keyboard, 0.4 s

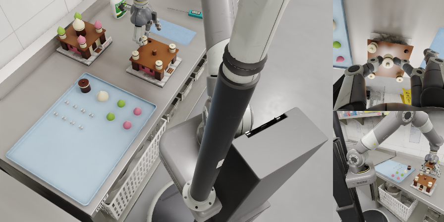R -91 868 982, 0 100 -1, 40 1 92, 24, tips 0 -26 175, 30 100 175, 0 21 177, -30 99 175. Base. Camera 1031, 1 83 56, 100 -1 0

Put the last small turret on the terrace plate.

> d20 f14 w57 e5 x15
